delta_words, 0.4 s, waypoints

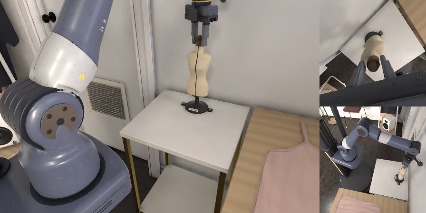R 132 223 777, 0 100 0, 59 0 -81, 36. Base. Camera 507, -3 54 84, 100 5 0

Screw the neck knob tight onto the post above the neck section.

R left 1 tipaway 0 close 18 B500500500
